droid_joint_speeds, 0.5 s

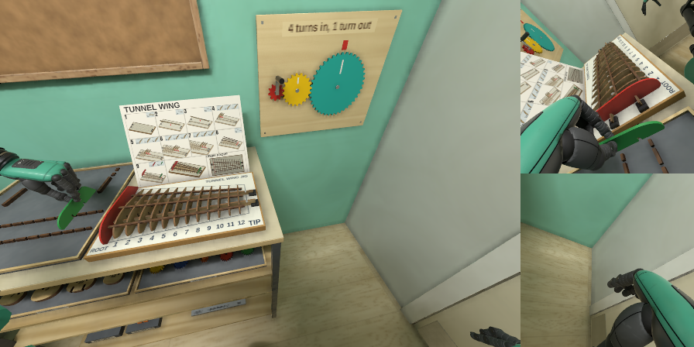R joints 87 110 -129 121 -164 17 -118, 301 -432 711, 0 0 -100, 100 0 0, 96, tips 15 -12 123, 21 106 124, 4 106 125, -13 107 122, -28 104 102. L joints 87 95 -82 55 136 -96 -100, 333 633 950, 5 -10 -99, -49 87 -11, 0, tips 15 -40 124, 16 -55 125, 7 -45 65, -10 -42 57, -22 -41 52. Torso joints 225. Base. Head 15 30. Camera 151 24 1288, 75 23 -62, 26 -96 -4

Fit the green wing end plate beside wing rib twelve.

[0.00, 0.00, 0.00, 0.00, 0.00, 0.00, 0.00, 0.00, 0.000, 0.000, 0.000, 0.000, 0.000, 0.000, 0.000, 0.000, 0.000, 0.000, 0.000, 0.000, 0.000, 0.000, 0.000, 0.05, 0.12, 0.21, 0.67, -0.06, 0.16, 0.59, 1.00, 0.000, 0.000, 0.000, 0.000, 0.000, 0.000, 0.000, 0.000, 0.000, 0.000, 0.000, 0.000, 0.000, 0.000, 0.000, 0.000, 0.000, 0.000, 0.000, 0.00, 0.00]
